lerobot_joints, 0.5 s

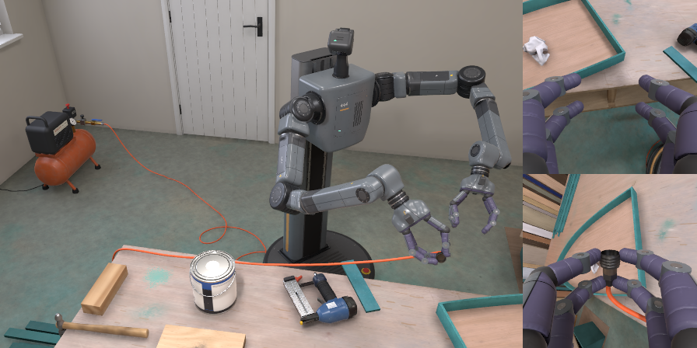R joints 40 34 -7 91 -138 74 -41, 833 -283 1098, 78 17 -60, -34 -70 -63, 21, tips 23 -19 175, 22 21 174, -22 11 175, -22 -14 175. L joints 105 48 -120 93 -56 26 -122, 730 32 995, 43 -60 -67, -81 -59 0, 78, tips 22 48 176, 22 -49 176, -22 -49 176, -22 49 176. Torso joints 621. Camera 1423 -1269 2047, -71 45 -54, 55 84 -1
{"right_j1.pos": 39.8, "right_j2.pos": 33.6, "right_j3.pos": -7.1, "right_j4.pos": 91.0, "right_j5.pos": -138.1, "right_j6.pos": 73.6, "right_j7.pos": -40.9, "right_grip.pos": 14, "right_thumb_x.pos": 22.5, "right_thumb_y.pos": -19.1, "right_thumb_z.pos": 174.8, "right_index_x.pos": 22.1, "right_index_y.pos": 21.3, "right_index_z.pos": 174.5, "right_middle_x.pos": -22.1, "right_middle_y.pos": 11.5, "right_middle_z.pos": 174.5, "right_ring_x.pos": -22.1, "right_ring_y.pos": -13.5, "right_ring_z.pos": 175.4, "left_j1.pos": 104.9, "left_j2.pos": 48.4, "left_j3.pos": -120.3, "left_j4.pos": 92.7, "left_j5.pos": -55.6, "left_j6.pos": 25.9, "left_j7.pos": -122.1, "left_grip.pos": 52, "left_thumb_x.pos": 22.1, "left_thumb_y.pos": 48.4, "left_thumb_z.pos": 176.1, "left_index_x.pos": 22.1, "left_index_y.pos": -49.2, "left_index_z.pos": 176.2, "left_middle_x.pos": -22.1, "left_middle_y.pos": -49.1, "left_middle_z.pos": 176.2, "left_ring_x.pos": -22.1, "left_ring_y.pos": 49.3, "left_ring_z.pos": 176.3, "t1.pos": 621.0}

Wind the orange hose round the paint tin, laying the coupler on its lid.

{"right_j1.pos": 56.9, "right_j2.pos": 25.8, "right_j3.pos": -12.7, "right_j4.pos": 71.7, "right_j5.pos": -141.5, "right_j6.pos": 73.6, "right_j7.pos": -46.8, "right_grip.pos": 4, "right_thumb_x.pos": 22.5, "right_thumb_y.pos": 16.6, "right_thumb_z.pos": 154.9, "right_index_x.pos": 22.1, "right_index_y.pos": -28.5, "right_index_z.pos": 143.7, "right_middle_x.pos": -22.1, "right_middle_y.pos": -36.6, "right_middle_z.pos": 140.6, "right_ring_x.pos": -22.1, "right_ring_y.pos": 37.1, "right_ring_z.pos": 139.6, "left_j1.pos": 105.1, "left_j2.pos": 48.2, "left_j3.pos": -120.4, "left_j4.pos": 92.6, "left_j5.pos": -55.8, "left_j6.pos": 25.9, "left_j7.pos": -121.8, "left_grip.pos": 52, "left_thumb_x.pos": 22.1, "left_thumb_y.pos": 48.2, "left_thumb_z.pos": 176.0, "left_index_x.pos": 22.1, "left_index_y.pos": -49.6, "left_index_z.pos": 176.2, "left_middle_x.pos": -22.1, "left_middle_y.pos": -49.3, "left_middle_z.pos": 176.1, "left_ring_x.pos": -22.1, "left_ring_y.pos": 49.5, "left_ring_z.pos": 176.3, "t1.pos": 621.1}
